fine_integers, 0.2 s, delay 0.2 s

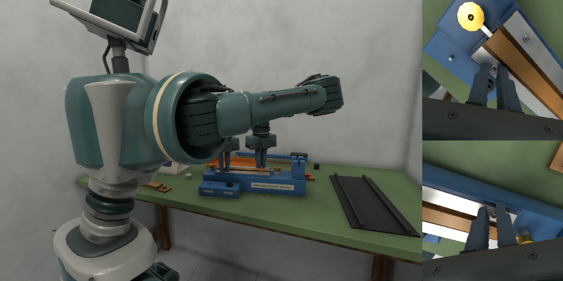R 487 -126 90, 0 0 -100, 84 -55 0, 11. L 376 -30 90, 0 1 -100, 84 -54 -1, 12. Base. Camera -244 -515 391, 73 64 -23, 65 -76 -6
48678,-12568,9049,-27615,-14920,19,1112,37588,-2969,9039,-27536,-15002,3,1200,0,0,0

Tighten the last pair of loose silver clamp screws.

48556,-12487,9020,-25011,-18985,30,1110,37769,-3093,9025,-24968,-18971,28,1199,-4,4,1
